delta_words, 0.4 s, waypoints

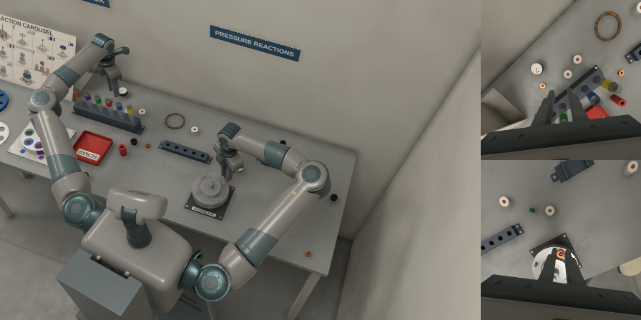R 42 1498 943, -1 100 0, 58 0 -81, 21. L -451 1487 1347, 0 100 -1, 62 -1 -78, 32. Base. Camera 1623, 5 83 56, 100 -6 0

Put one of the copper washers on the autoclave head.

R right 0 tipaway 0 close 9 L left 52 down 98 away 55 tipaway 1 cw 2 B500500500
